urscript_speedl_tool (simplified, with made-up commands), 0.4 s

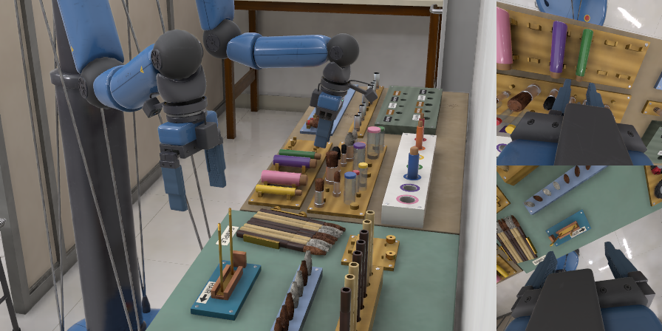R -92 504 1087, 10 99 -7, -56 0 -83, 94. L 163 641 1662, -19 98 5, 28 0 96, 32. Base. Camera 704, -1 39 92, 100 2 0

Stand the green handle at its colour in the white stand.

right: speedl(in_tool([0.000, 0.000, 0.000, 0.00, 0.00, 0.00]), a=5)
right: rq_move(0)
left: speedl(in_tool([-0.007, -0.001, 0.033, -0.01, 0.07, 0.00]), a=5)
left: rq_move(168)
set_base([0.000, 0.000, 0.000])
